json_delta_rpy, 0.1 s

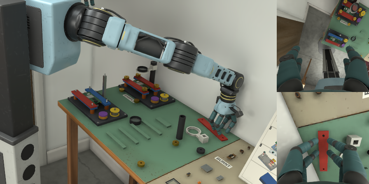R 471 -573 34, 0 0 -100, -82 57 0, 20, tips 19 -18 131, 19 18 131, -19 18 131, -19 -18 131. L 397 106 438, 0 0 -100, 0 -100 0, 112, tips 19 66 131, 19 -66 131, -19 -66 131, -19 66 131. Base. Camera -736 -825 759, 79 42 -45, 50 -86 8

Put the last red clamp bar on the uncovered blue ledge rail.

{"right": {"position": {"x": -0.2, "y": 0.7, "z": -2.6}}}
